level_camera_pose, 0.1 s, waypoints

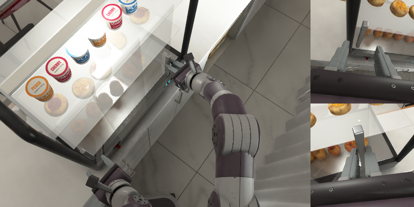R 55 862 459, -54 52 66, 73 -9 67, 16. L -172 798 81, -56 64 53, 66 -5 75, 52. Camera 2139, 0 94 34, 100 0 0
R514715365446552566573491567016 L457700270444564553566495575052

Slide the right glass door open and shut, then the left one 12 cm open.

R525716381447551567574490566012 L456700270444564553566495575052
